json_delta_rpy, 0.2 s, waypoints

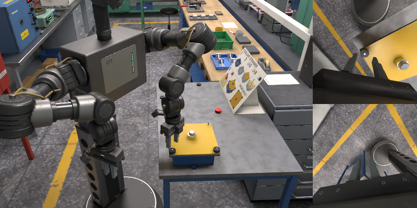R 378 -336 1072, 0 1 -100, -99 -16 0, 23. L 420 -5 1006, 0 0 -100, 5 100 0, 44. Base. Camera 957 -778 1814, -53 66 -54, 79 61 -3

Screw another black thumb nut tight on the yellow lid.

{"right": {"position": {"x": 0.4, "y": -0.1, "z": -0.2}, "rotation": {"roll": 0.1, "pitch": 0.0, "yaw": 0.0}}, "left": {"position": {"x": 0.2, "y": -0.2, "z": 5.9}, "rotation": {"roll": 0.1, "pitch": 0.3, "yaw": -0.1}}}
